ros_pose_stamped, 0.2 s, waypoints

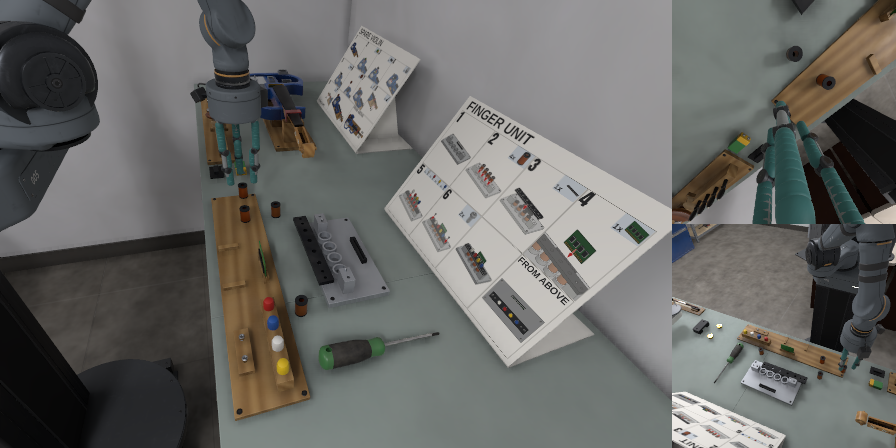R 445 165 65, -1 0 -100, 1 -100 0, 42. Base. Camera 405 -547 493, 29 73 -62, 95 -30 8
pose: {position: {x: 0.4451, y: 0.1646, z: 0.0654}, orientation: {x: 1.000, y: 0.005, z: -0.003, w: 0.002}}
gripper: {position: 0.0417}
base: {forward: 0.0000, left: 0.0000, turn_left: 0.000}

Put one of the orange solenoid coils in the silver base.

pose: {position: {x: 0.4458, y: 0.1618, z: 0.0424}, orientation: {x: 1.000, y: 0.000, z: 0.000, w: 0.000}}
gripper: {position: 0.0326}
base: {forward: -0.0001, left: 0.0006, turn_left: 0.000}
